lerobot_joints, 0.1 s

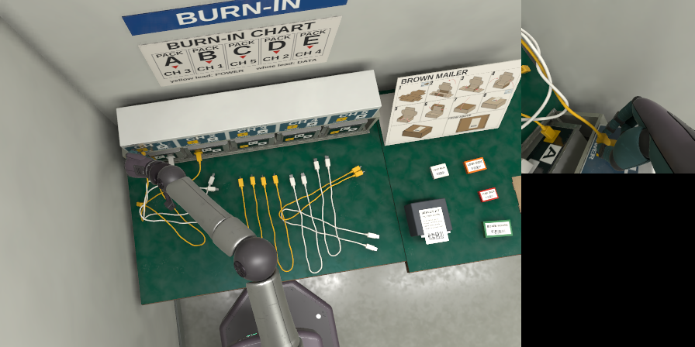R joints -7 61 31 63 5 16 -94, 732 339 200, 61 -2 -79, 3 100 -1, 3, tips 16 34 124, 16 58 126, 6 45 63, -10 43 56, -22 42 51. Torso joints 698. Base. Camera 363 34 1581, 18 -4 -98, -17 -99 0
{"j1.pos": -7.1, "j2.pos": 61.3, "j3.pos": 30.5, "j4.pos": 62.5, "j5.pos": 5.1, "j6.pos": 16.1, "j7.pos": -93.7, "grip.pos": 3, "thumb_x.pos": 15.7, "thumb_y.pos": 33.9, "thumb_z.pos": 124.3, "index_x.pos": 16.2, "index_y.pos": 58.3, "index_z.pos": 126.1, "middle_x.pos": 6.4, "middle_y.pos": 45.2, "middle_z.pos": 63.3, "ring_x.pos": -10.4, "ring_y.pos": 42.7, "ring_z.pos": 56.3, "little_x.pos": -22.1, "little_y.pos": 41.9, "little_z.pos": 51.2, "t1.pos": 698.2, "forward.pos": 0.0, "left.pos": 0.0, "turn_left.pos": 0.0}

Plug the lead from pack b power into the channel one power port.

{"j1.pos": -7.4, "j2.pos": 61.7, "j3.pos": 29.4, "j4.pos": 60.8, "j5.pos": 8.5, "j6.pos": 17.4, "j7.pos": -97.3, "grip.pos": 0, "thumb_x.pos": 18.5, "thumb_y.pos": 66.5, "thumb_z.pos": 109.4, "index_x.pos": 22.6, "index_y.pos": 24.6, "index_z.pos": 108.1, "middle_x.pos": 6.4, "middle_y.pos": 44.7, "middle_z.pos": 62.8, "ring_x.pos": -10.2, "ring_y.pos": 42.6, "ring_z.pos": 56.1, "little_x.pos": -21.4, "little_y.pos": 41.2, "little_z.pos": 50.9, "t1.pos": 697.5, "forward.pos": 0.0, "left.pos": 0.0, "turn_left.pos": 0.0}
